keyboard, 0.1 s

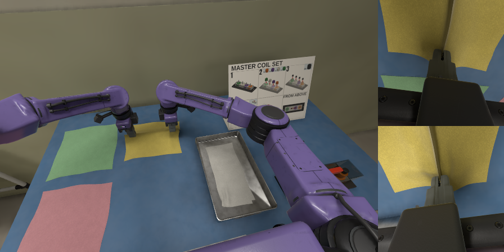R -76 550 446, 0 100 0, -15 0 99, 2. L -254 553 417, 0 100 0, 16 0 -99, 2. Base. Head -12 50. Camera 602, 0 77 64, 100 0 0

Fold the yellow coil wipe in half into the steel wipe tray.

R> r8 x2 L> r8 x2
